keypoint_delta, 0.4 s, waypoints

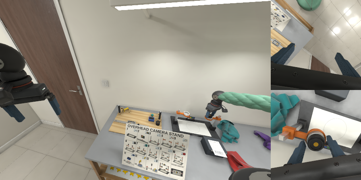R 670 607 588, 5 100 -2, -96 4 -29, 57. L -372 259 256, 0 100 0, -96 0 -29, 110. Base. Camera 798, 0 50 87, 100 0 0

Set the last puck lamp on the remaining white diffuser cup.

R498483500499501500499501500 L500500499499500501499500501 B500500500
